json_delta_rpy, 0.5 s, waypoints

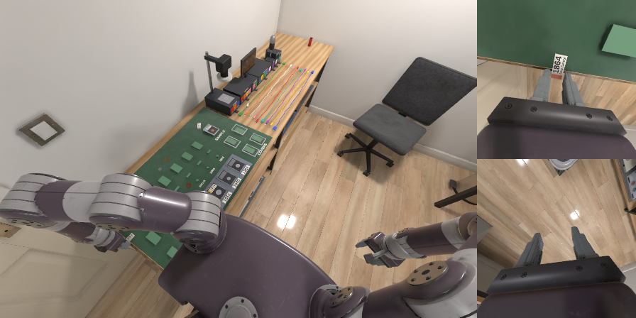R 334 -326 881, 1 0 -100, 46 89 1, 57. L -130 517 825, 0 0 -100, 0 -100 0, 27. Base. Head 31 56. Camera 0 38 1656, 48 29 -83, 52 -85 0

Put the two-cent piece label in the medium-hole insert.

{"right": {"position": {"x": -0.1, "y": 0.0, "z": -0.2}}, "left": {"position": {"x": -4.9, "y": -0.3, "z": -0.4}, "rotation": {"roll": 0.0, "pitch": 0.1, "yaw": 0.0}}, "base": {"forward": 0.1, "left": 0.0, "turn_left": 0.0}}
